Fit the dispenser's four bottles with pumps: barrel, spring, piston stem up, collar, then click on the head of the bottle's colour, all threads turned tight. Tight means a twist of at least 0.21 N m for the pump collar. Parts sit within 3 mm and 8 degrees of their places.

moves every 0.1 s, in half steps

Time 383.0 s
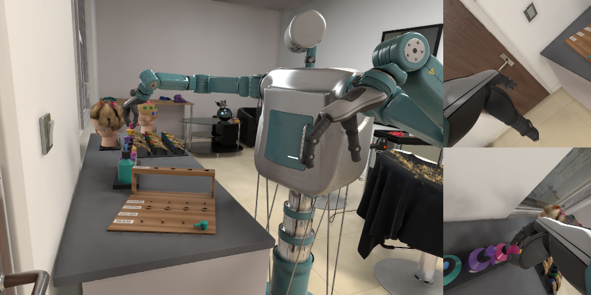C514 R401556574501600499420502560017t515531624i524562625m506563625e477509606 L555534383500600500593500536096t515512623i521394624m504394625e636526399

R451500578501504503500
R462518562500504500500
R479530534500504500500
R493532510
R498520499
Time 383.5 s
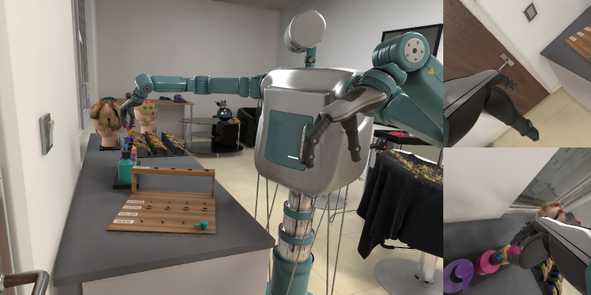C514 R395561585501600499422502562017t515531624i524562625m506563625e478510607 L555534383500600500593500536096t515512623i521394624m504394625e636526399

hold
hold
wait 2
R501512498498500504500
R504522497497498505500
R503524499
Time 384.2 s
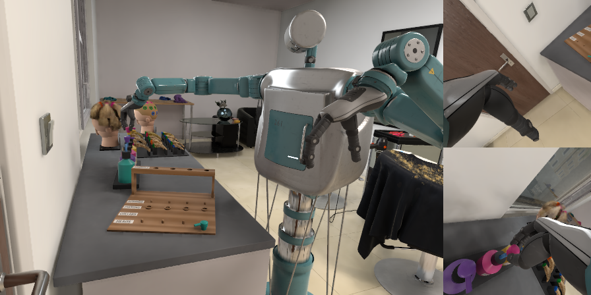C514 R395564584499600498421500562017t515531624i524562625m506563625e479511608 L555534383500600500593500536096t515512623i521394624m504394625e636526399

R500520500
R498514499t503515495m499491496
R500512500
R502510501
R500508500
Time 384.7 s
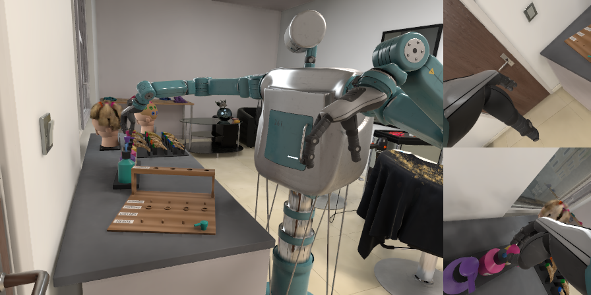C514 R395568584498600498421500561017t516531624i524562625m506562624e479512608 L555534383500600500593500536096t515512623i521394624m504394625e636526399

R500504500
Rt501515496m500493498
hold
hold
R500510500t501525491i498487496m500489495
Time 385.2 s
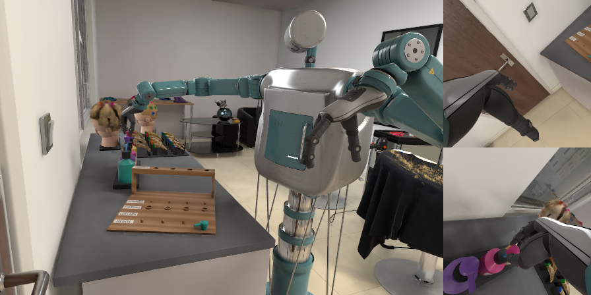C514 R395568584498600498421500561017t516530624i524562625m506562625e479512608 L555534383500600500593500536096t515512623i521394624m504394625e636526399

R500516500t503533486i497483494m500485493
R500522500i497483493m500484492e497498496
R500524500t503533485i497482493
R500528500
R500532500t503534485
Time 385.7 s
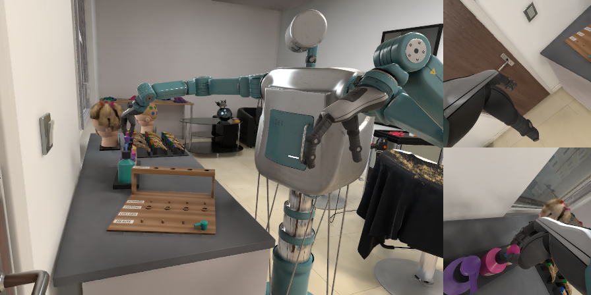C514 R395570584497600497421499561016t516531624i523561625m507562624e478512607 L555534383500600500593500536096t515512623i521394624m504394625e636526399

R500526500
hold
hold
R500516500
R500508500
